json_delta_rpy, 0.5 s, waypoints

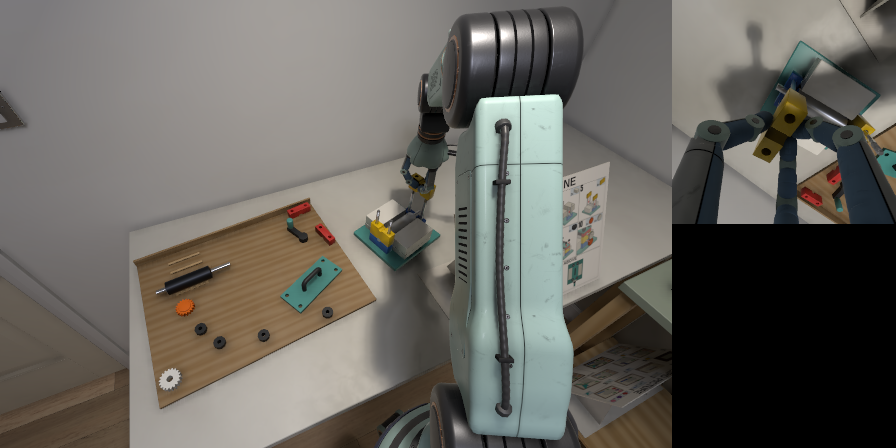R 394 -411 163, 1 -10 -100, -1 100 -10, 16, tips 0 -20 147, 8 10 143, -9 10 143. Base. Head -39 48. Camera 34 161 721, 52 -42 -74, -63 -78 0

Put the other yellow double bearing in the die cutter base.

{"arm": {"position": {"x": -0.1, "y": -0.2, "z": -13.6}, "rotation": {"roll": -0.2, "pitch": -0.3, "yaw": 0.0}, "grip": 0.00, "thumb": {"thumb_x": 0.0, "thumb_y": 15.4, "thumb_z": -7.0}, "index": {"index_x": -4.0, "index_y": -10.0, "index_z": -5.0}, "middle": {"middle_x": 5.1, "middle_y": -8.9, "middle_z": -4.1}}, "base": {"forward": -0.2, "left": 0.0, "turn_left": 0.0}, "head": {"pan": 0.1, "tilt": 0.0}}
